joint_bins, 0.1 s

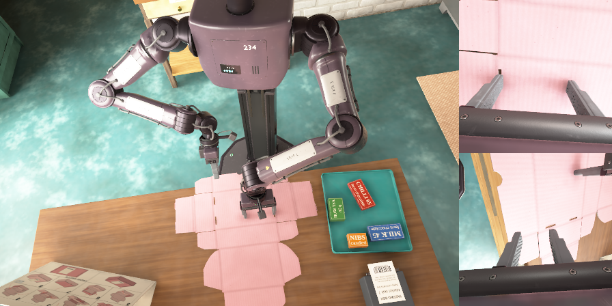R joints 49 55 -95 132 -34 -65 23, 341 -100 77, 50 13 -86, 83 22 52, 40. L joints 78 20 -113 90 -62 -21 -6, 462 74 16, 17 5 -98, 25 -97 0, 95. Torso joints 851. Base. Camera 836 172 1207, -45 -18 -88, -15 98 -12

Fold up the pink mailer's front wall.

144 123 95 129 169 124 109 93 128 128 128 127 129 128 127 220 128 128 128 128
